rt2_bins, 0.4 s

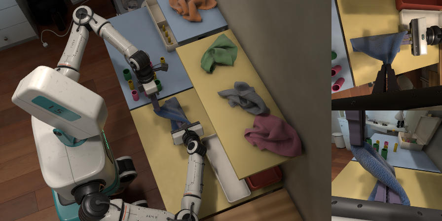R 458 115 67, 0 88 -47, 100 0 0, 4. L 378 139 163, 4 -33 -94, 2 -94 33, 4. Base. Camera 267 -600 1515, 9 46 -88, 93 -35 -9

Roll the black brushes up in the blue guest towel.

0 132 131 129 130 129 130 245 118 127 114 127 133 125 255 128 128 128
